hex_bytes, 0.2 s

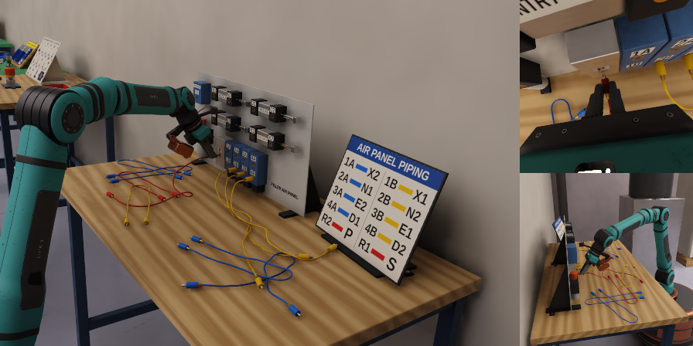R -141 517 1698, 45 84 31, 57 0 -82, 12. Base. Camera 617, 2 32 95, 100 -5 0

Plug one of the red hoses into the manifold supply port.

83080281D800800800FFA800800800
